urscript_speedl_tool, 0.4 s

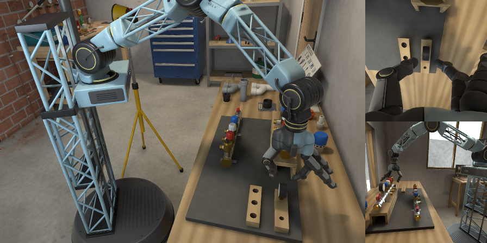R 288 585 632, -1 100 1, 96 1 -29, 39, tips 0 -32 176, 30 125 157, 0 30 178, -30 125 157. Base. Camera 733, -3 51 86, 100 7 0

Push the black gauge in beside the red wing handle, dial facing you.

speedl(in_tool([-0.004, 0.002, 0.030, 0.00, 0.00, 0.00]), a=5)
rq_move(190)
set_thumb([0.000, 0.000, 0.000])
set_index([0.000, 0.000, 0.000])
set_middle([0.000, 0.000, 0.000])
set_ring([0.000, 0.000, 0.000])
set_base([0.000, 0.000, 0.000])
